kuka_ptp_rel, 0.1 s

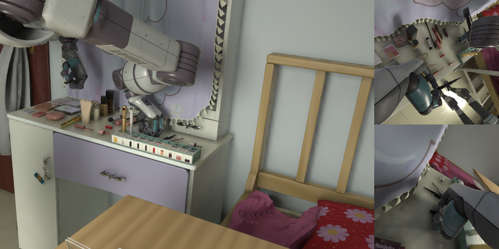R joints 90 16 -96 77 57 -108 158, 713 -65 -1, 0 0 -100, -7 -100 0, 0, tips 24 46 133, 28 69 135, 8 55 87. L joints 89 55 -79 85 113 -89 32, 604 265 173, -86 -34 -39, -49 28 83, 0, tips 26 -46 134, 28 -68 136, 9 -56 79. Torso joints 485. Base. Camera -440 -879 551, 82 46 -33, 51 -86 8

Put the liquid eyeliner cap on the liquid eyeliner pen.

R: PTP_REL {A1 0.25, A2 0.24, A3 0.16, A4 0.66, A5 0.04, A6 -0.38, A7 -0.03}
L: PTP_REL {A1 -0.35, A2 0.25, A3 0.38, A4 0.56, A5 -0.11, A6 1.37, A7 -0.05}
